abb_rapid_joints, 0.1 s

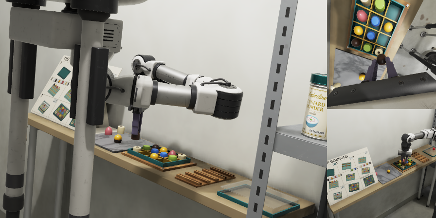R joints 44 88 -81 137 -85 97 -31, 537 133 91, 0 0 -100, -83 -56 0, 24. Torso joints 633. Camera -502 -987 440, 71 69 -17, 71 -70 12
MoveAbsJ [44.2,87.6,-81.2,137.4,-85.1,97.4,-30.7], vmax, fine, tool0;
g_MoveTo 24.0;
Set_torso [632.8];

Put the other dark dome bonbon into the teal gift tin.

MoveAbsJ [55.6,88.3,-82.0,140.0,-84.9,96.2,-43.4], vmax, fine, tool0;
g_MoveTo 21.0;
Set_torso [636.9];
